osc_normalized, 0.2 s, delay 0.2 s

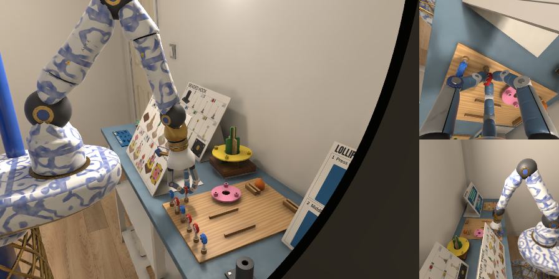R 401 -116 857, 14 1 -99, 99 0 14, 13, tips 0 -14 146, 13 7 146, -12 7 146. Base. Camera 90 -862 1345, 44 82 -37, 88 -47 0

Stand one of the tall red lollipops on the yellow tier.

[0.022, -0.003, 0.134, 0.000, 0.000, 0.000, 1.00, 0.000, 0.000, 0.000, 0.000, 0.000, 0.000, 0.000, 0.000, 0.000, 0.000, 0.000, 0.000]
